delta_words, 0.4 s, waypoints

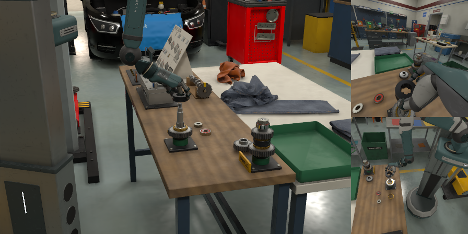R 7 492 1498, 32 83 47, 83 0 -56, 33, tips 15 15 124, 15 82 125, 6 45 62. Base. Camera 698, -1 36 93, 100 2 0

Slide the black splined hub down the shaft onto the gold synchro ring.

R left 2 down 63 away 2 tipaway 0 close 15t501512498i501488499m500500500 B500500500
